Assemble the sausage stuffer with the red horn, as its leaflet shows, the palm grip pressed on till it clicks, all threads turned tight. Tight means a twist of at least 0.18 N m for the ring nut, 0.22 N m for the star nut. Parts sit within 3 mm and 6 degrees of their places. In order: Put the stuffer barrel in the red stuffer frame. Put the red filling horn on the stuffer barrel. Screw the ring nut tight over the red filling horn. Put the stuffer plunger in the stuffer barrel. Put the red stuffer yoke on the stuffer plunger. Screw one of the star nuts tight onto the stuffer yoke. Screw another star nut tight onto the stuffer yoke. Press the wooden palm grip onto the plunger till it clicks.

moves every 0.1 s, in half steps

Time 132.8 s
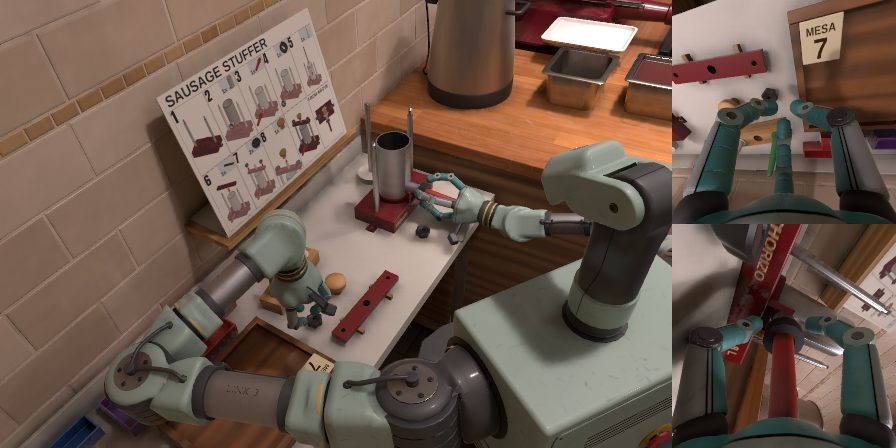C543 R534714502418500557503400504055t500464647i531518646m469518647e641693436 L464701404502599515472515405017t500517646i514491646m486492646e419657342

hold
Rt500505500i497498501m504498500
Rt500512500i491494501m510494500
R498496499t500508500i493496500m507496500
Rt500505498i494497498m506497498
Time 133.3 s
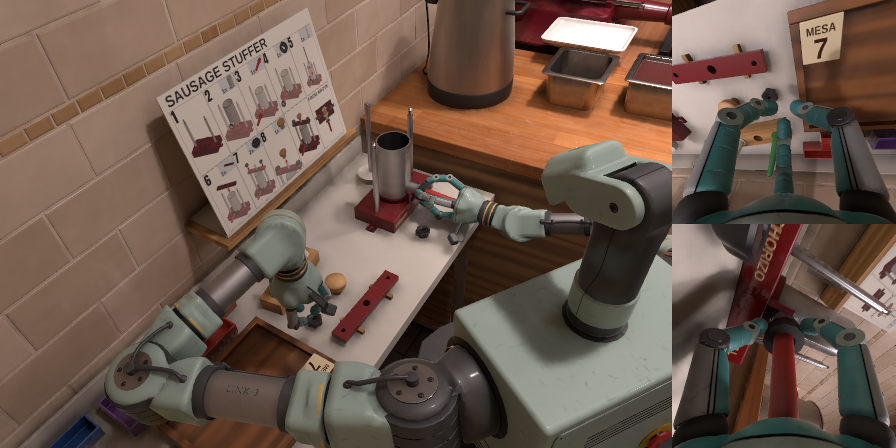C543 R534714502418500557503400504044t500470648i526515647m473515647e641693436 L464701404502599515472515405017t500517646i514491646m486492646e419657342

Rt500511494i487493493m514492493
Rt500519491i478488488m523486488
R499496497497500501500
R499496497487500509500
R501496498468500521500i480488490
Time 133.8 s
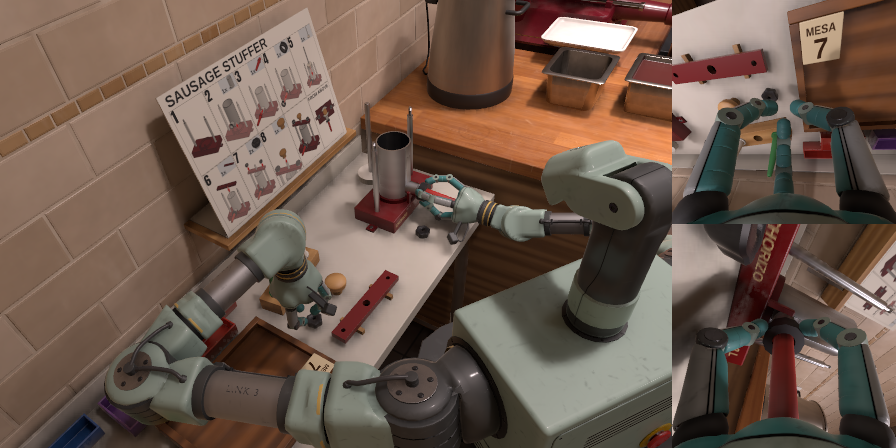C543 R534714502418500557504400506041t500471646i524514646m475514646e641693436 L464701404502599515472515405017t500517646i514491646m486492646e419657342

R501496498445500539500
R499496497422500554500
R499496497404500566500
R499496497394500572500e494512495
R499496497388500576500
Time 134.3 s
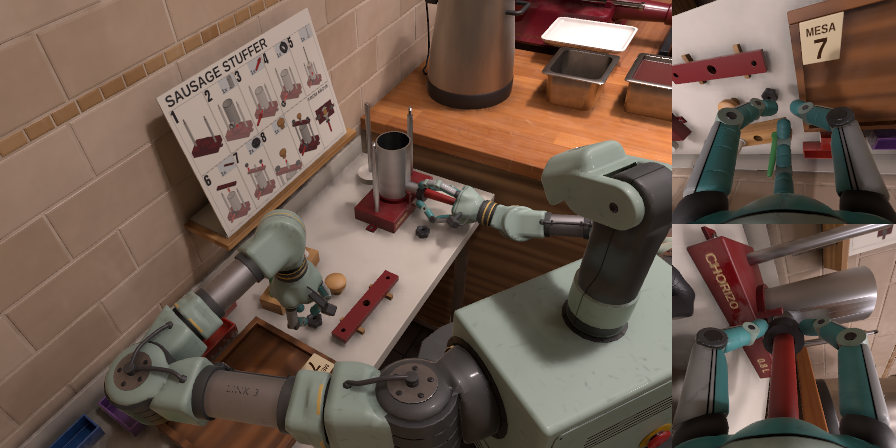C543 R534714502418500557543434561041t500471646i525514646m475514646e641696435 L464701404502599515472515405017t500517646i514491646m486492646e419657342

R499496497387500578500
R499496497387500578500
R499496497387500578500e492522488
R499496497388500576500
R499496497388500576500m521485489e491524485
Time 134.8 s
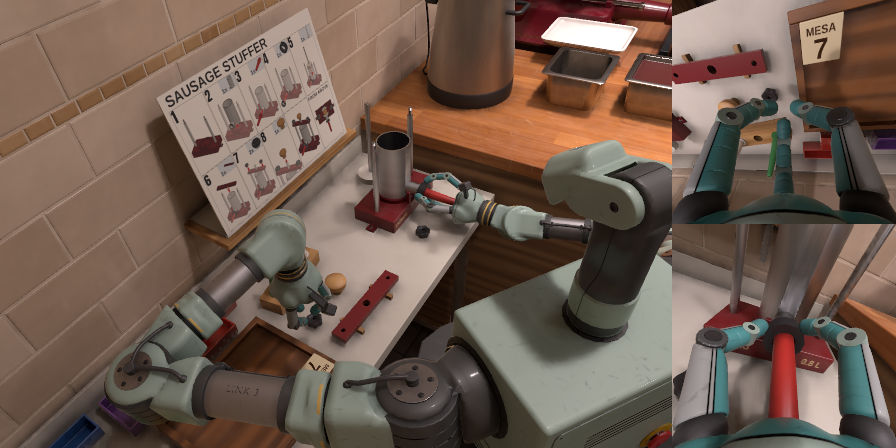C543 R534714502418500557555528579041t500471646i525514646m475515646e641699432 L464701404502599515472515405017t500517646i514491646m486492646e419657342

R499496497387500578500e487532481
R499496497387500578500
R499496497387500578500
R499496497387500578500
R499496497387500578500
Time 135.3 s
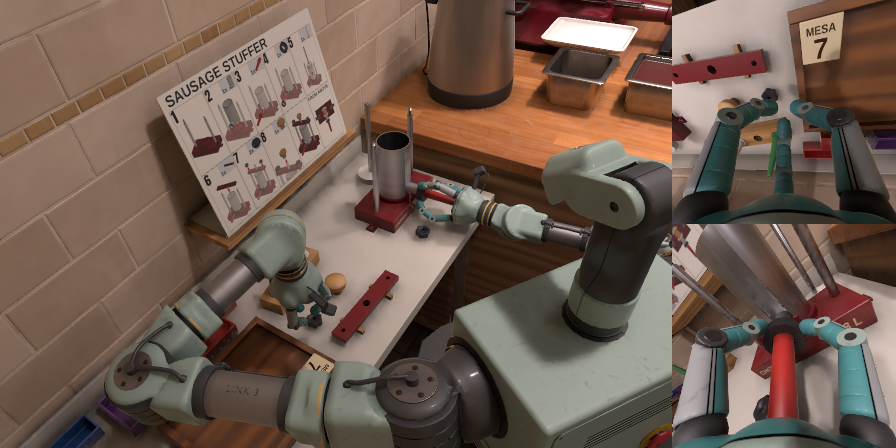C543 R533714502418500557516596522041t500471646i525514646m475514646e639706428 L464701404502599515472515405017t500517646i514491646m486492646e419656342

R499496497387500578500
R499496497388500576500
R499496497391500575500
R499496497403500568500
R499496497421498556500
